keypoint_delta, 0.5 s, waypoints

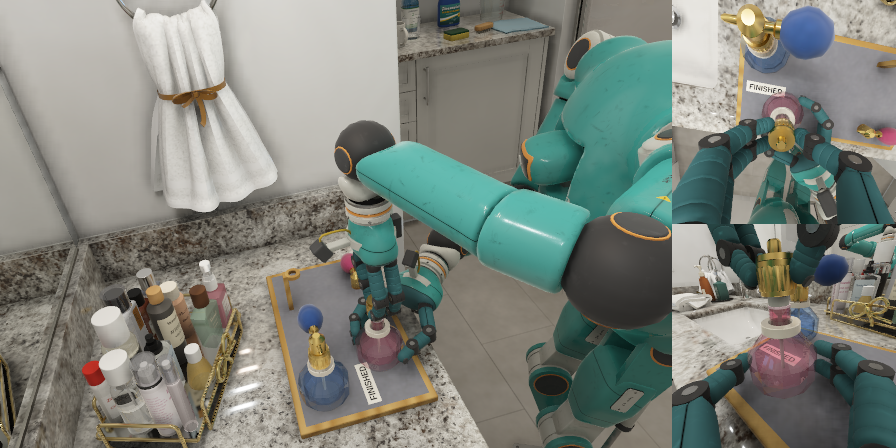R 9 592 562, -58 16 -80, -81 0 58, 66, tips 0 -43 145, 12 40 147, -12 40 146. L 6 505 558, -1 100 0, -37 0 93, 19, tips 0 18 145, 12 -18 146, -12 -19 147. Base. Camera 633, -5 55 83, 100 10 0

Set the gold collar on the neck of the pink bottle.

R500500500488500509512500491t500517498i500487498m500486498 L500512501505500486494500513t500486495i500511497m500512496 B500500500
